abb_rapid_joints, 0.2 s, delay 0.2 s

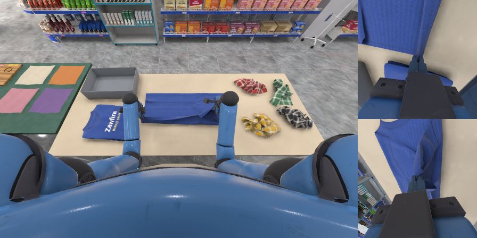R joints 3 6 121 1 -104 88, 517 -231 163, 38 0 -92, -92 0 -38, 4. L joints 6 10 101 0 -107 -96, 502 263 73, 8 1 -100, -100 -1 -8, 5. Torso joints 704. Base. Head 0 62. Camera 95 0 810, 47 0 -88, 0 -100 0
T_ROB_R: MoveAbsJ [2.5,6.0,120.5,0.9,-104.1,87.8], vmax, fine, tool0;
T_ROB_R: g_MoveTo 3.7;
T_ROB_L: MoveAbsJ [6.4,9.8,101.2,0.1,-106.6,-96.0], vmax, fine, tool0;
T_ROB_L: g_MoveTo 4.9;
Set_torso [703.6];
Set_base [0.0,0.0,0.0];
Set_head [0.1,62.0];

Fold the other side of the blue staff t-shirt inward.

T_ROB_R: MoveAbsJ [2.1,14.3,105.7,0.6,-102.6,88.0], vmax, fine, tool0;
T_ROB_R: g_MoveTo 0.0;
T_ROB_L: MoveAbsJ [6.1,12.7,95.9,0.0,-105.1,-95.7], vmax, fine, tool0;
T_ROB_L: g_MoveTo 3.5;
Set_base [0.0,0.1,0.0];
